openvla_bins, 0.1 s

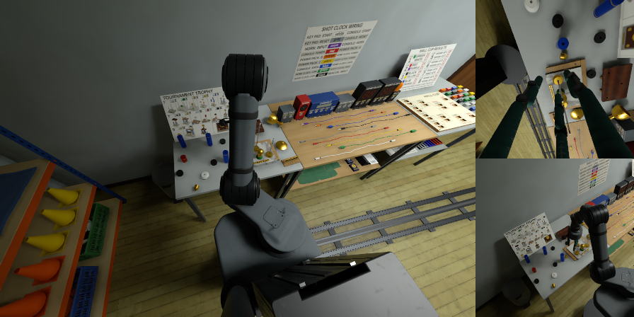R 15 -74 826, -4 52 86, -70 -62 35, 54. Base. Head -17 56. Camera 1613, 0 -56 -83

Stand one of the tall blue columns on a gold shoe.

112 126 134 126 130 127 108 128 128 128 128 128
